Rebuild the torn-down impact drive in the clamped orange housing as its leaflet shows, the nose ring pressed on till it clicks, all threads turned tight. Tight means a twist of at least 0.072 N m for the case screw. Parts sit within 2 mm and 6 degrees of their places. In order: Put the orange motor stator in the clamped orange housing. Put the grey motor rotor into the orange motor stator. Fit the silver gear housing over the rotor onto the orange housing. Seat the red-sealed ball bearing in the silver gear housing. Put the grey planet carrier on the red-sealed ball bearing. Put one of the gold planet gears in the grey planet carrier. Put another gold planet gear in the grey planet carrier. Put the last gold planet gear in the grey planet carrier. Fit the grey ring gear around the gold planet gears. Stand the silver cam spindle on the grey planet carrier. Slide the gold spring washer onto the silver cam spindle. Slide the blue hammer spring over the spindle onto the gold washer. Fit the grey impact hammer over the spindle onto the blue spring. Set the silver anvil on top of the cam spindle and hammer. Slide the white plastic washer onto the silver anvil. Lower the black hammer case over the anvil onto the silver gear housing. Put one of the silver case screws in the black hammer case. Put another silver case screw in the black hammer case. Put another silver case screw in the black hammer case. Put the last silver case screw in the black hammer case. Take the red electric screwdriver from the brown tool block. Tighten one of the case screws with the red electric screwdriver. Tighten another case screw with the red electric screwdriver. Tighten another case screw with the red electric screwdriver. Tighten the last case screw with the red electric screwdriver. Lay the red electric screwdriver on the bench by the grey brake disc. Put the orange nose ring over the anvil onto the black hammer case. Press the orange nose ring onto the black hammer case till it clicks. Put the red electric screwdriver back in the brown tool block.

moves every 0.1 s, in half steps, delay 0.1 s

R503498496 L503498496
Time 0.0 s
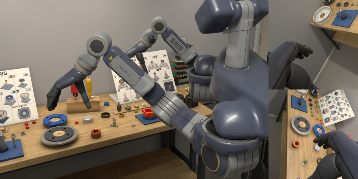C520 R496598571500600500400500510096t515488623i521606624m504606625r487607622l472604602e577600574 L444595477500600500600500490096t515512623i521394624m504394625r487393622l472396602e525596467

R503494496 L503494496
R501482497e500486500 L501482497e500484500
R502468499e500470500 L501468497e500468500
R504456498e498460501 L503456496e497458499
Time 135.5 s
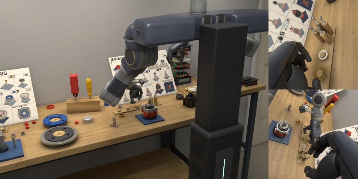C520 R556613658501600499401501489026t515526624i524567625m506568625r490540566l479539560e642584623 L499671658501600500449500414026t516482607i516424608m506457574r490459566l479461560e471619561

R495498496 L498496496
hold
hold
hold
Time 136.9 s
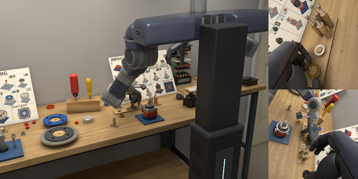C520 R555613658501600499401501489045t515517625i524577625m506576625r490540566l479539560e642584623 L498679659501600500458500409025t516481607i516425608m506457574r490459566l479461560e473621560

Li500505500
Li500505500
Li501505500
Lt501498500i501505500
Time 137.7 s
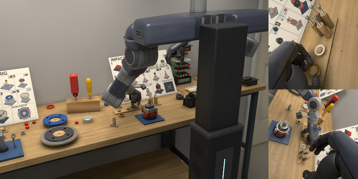C520 R555613658501600499401501489045t515517625i524577625m506576625r490540566l479539560e642584623 L498679659501600500458500409015t517476607i517433608m506457574r490459566l479461560e473621560

Lt500497499i501505499m500500497r500500497l501500497
Lm500500497r500500497l501500497
Lm500500497
Lm500500497r500500497l500500498
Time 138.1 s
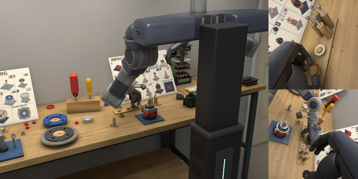C520 R555613658501600499401501489045t515517625i524577625m506576625r490540566l479539560e642584623 L498679659501600500458500409015t517475606i517433608m506456569r490460561l479461556e473621560

L501498497
L501496497m500500497r500499498l500499498
L501494497
L499490498
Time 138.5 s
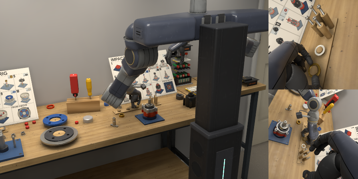C520 R555613658501600499401501489045t515517625i524577625m506576625r490540566l479539560e642584623 L498679659501600500458500409015t517475607i518433608m506456565r490459559l479460553e473621560

L499482498m500499499r499499499l500499499
L499472498
L498454496e486488503
L499430498e480484504
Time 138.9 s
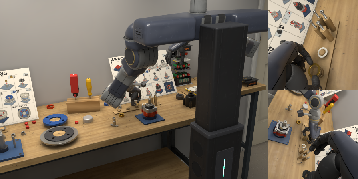C520 R555613658501600499401501489045t515517625i524577625m506576625r490540566l479539560e642584623 L498674659501600500457500409015t517475607i517433608m506456564r490458558l478459553e473621560

L502414495e479482507
L505404488
L511410471
L526432444
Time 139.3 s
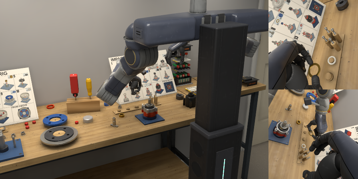C520 R555613658501600499401501489045t515517625i524577625m506576625r490540566l479539560e642584623 L499655657500600500458500409015t517475607i517433608m506456564r490458558l478459553e468617560

L539458421
L544480410
L546492409e513536445
L547498410e517534445
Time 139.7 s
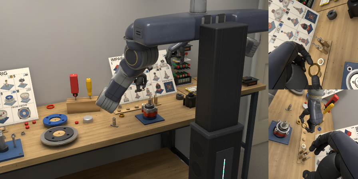C520 R555613658501600499401501489045t515517625i524577625m506576625r490540566l479539560e642584623 L507647640500600500458501409015t517475607i517433608m506456564r490458558l478459553e468623551

L541498420
L532500434
L520500457
L508500482
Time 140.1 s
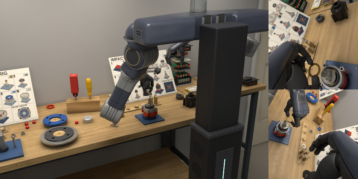C520 R555613658501600499401501489045t515517625i524577625m506576625r490540566l479539560e641584623 L515647625501600500458500409015t517475607i518433608m506456564r490458558l478459553e473630540

L502500495
hold
hold
L499512498499500494500
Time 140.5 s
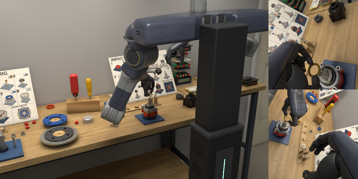C520 R555613658501600499401501489045t515517625i524577625m506576625r490540566l479539560e641584623 L516647624501600500458500409015t517475607i517433608m506456564r490458558l478459553e474631539

L498524496498500488500
L496528497
L496528497500500496500
L499536498
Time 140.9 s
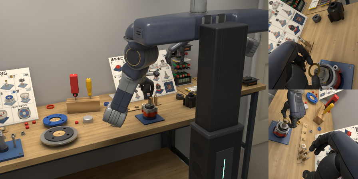C520 R555613658501600499401501489045t515517625i524577625m506576625r490540566l479539560e641584623 L516652624506600498458501409015t517475607i517433608m506456564r490458558l478459553e476632535

L501542497
L500538496
L500526496
L499514498
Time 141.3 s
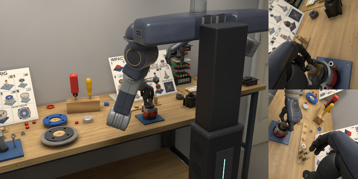C520 R555613658501600499401501489045t515517625i524577625m506576625r490540566l479539560e641584623 L516660624507600498458501409015t517475607i517433608m506455564r490458558l478459553e480634531

L499504498
hold
hold
R507502512500510500500 Lt499499500i500503499
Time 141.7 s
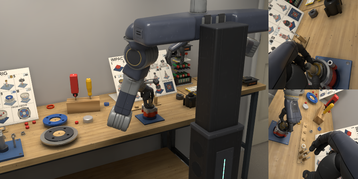C520 R555613658501600499401501489045t515517625i524577625m506576625r490540566l479539560e641584623 L516661624507600498458502409015t518475607i517433608m506455564r490458558l478459553e480635531

R514506526500522500500 Lt499500500i500501500
R522508536500530500500 Lt500502500i500498500
R525510541500532500500e515498490 Lt500503500i500497500
R526510543503534501500 L499498498t500504500i500495500
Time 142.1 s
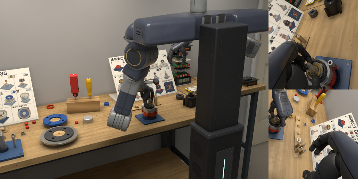C520 R559615664501600499400501506045t515517625i524577625m506576625r490540566l479539560e643584622 L516661624507600498458501409017t517476607i517432608m506455564r490458558l478459553e480635531

R527510545502536499500 L499496498i500495500m500500502r500501502l500501501
R524510544500536500500 L499492498m500501503r500500502
R524510544502534499500 L500486496i499499499m500501505r500501504l500501504
R524510544502534499500 L500466496m500500506r500501504
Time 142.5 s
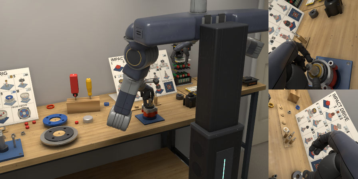C520 R565617675500600499405501533045t515517625i524577625m506576625r490540566l479539560e646584620 L516660624507600498458501409022t517479607i517427608m506456567r490459560l478460554e480635531

R526510543500536500500e505494497 L499446498t500499499m500500506r500501505l501500504e470484528
R526512543502536499500e504492500 L499434498r500500502l501501502
R524510544502534499500e501494502 L494430497500502500500r500500502l501500502
R523510542503534501500 L468432492500508500500m500500501
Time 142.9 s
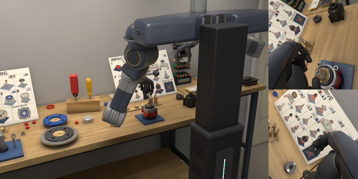C520 R571620685501600499418501557045t515517625i524577625m506576625r490540566l479539560e647583619 L516648624507600499457502410021t517479606i517427607m506456573r490460564l479461558e475632536

R524510544502536499500 L440438487501512502500l500500501
R524510544500536500500 L421444484501516502500r500500501l500500501
R523508542502534499500 L413446484501520502500
R523510542502534499500 L412448485502520504500
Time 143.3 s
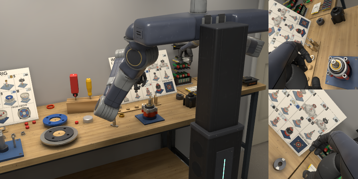C520 R577623696500600499436501577045t515517625i524577625m506576625r490540566l479539560e646583620 L502635622505600499448502414021t517478606i517427607m506456574r490460566l478461559e467627539

R523508542502534499500e490490510 L412448485500518504500
R521508534502528499500e490490510 L411448483500518504500
R517506527502522499500e490492510 L411448483501520502500
R508502514500512500500e492498507 L413450484501518502500
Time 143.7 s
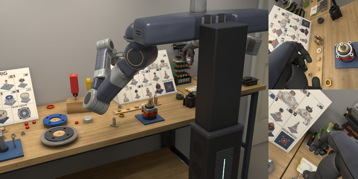C520 R582625704501600499455501590045t515517625i524577625m506576625r490540566l479539560e644582622 L482623619502600499436501423021t517478606i517427607m506456574r490460566l478461560e456619540

R501498502500504500500 L419452485502516504500
L431460488502514504500
L450470489501512502500
L474484494
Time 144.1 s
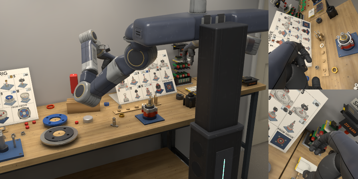C520 R582625706501600499459501591045t515517625i524577625m506576625r490540566l479539560e644581623 L466614616501600501427501431021t517478606i517427607m506456574r490460566l478461560e448611540

L492494498
hold
hold
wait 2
R501498497 L501500497
